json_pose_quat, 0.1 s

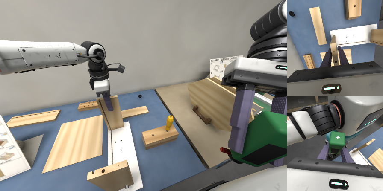R 158 -240 375, -54 46 -70, 64 77 0, 42. L 525 31 216, 0 0 -100, -100 1 0, 25. Base. Camera 151 -26 566, 73 -23 -64, -30 -95 0
{"right": {"position": [0.158, -0.240, 0.375], "rotation": [0.362, -0.314, -0.867, -0.134], "gripper": 0.042}, "left": {"position": [0.525, 0.031, 0.216], "rotation": [0.001, -0.703, 0.711, -0.001], "gripper": 0.025}, "base": [0.000, 0.000, 0.000]}

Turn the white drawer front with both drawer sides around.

{"right": {"position": [0.159, -0.240, 0.376], "gripper": 0.032}, "left": {"position": [0.526, 0.032, 0.215], "rotation": [0.001, -0.704, 0.711, 0.001], "gripper": 0.044}}
